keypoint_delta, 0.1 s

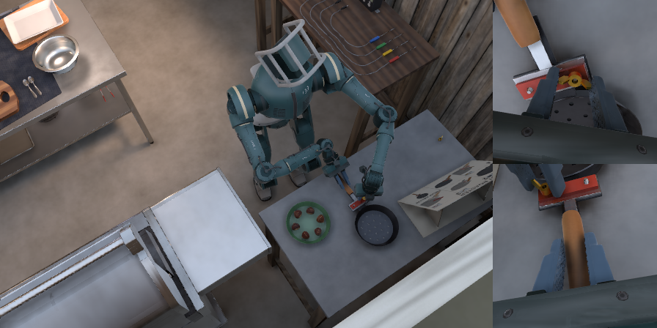R 336 1895 750, 45 58 -68, -83 1 -55, 23. L 414 1888 683, 0 100 0, 100 0 3, 35. Base. Camera 2849, -5 91 41, 100 6 0

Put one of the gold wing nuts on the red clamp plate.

R500500500481501488519500513 L500501500515500494486500507 B500500500
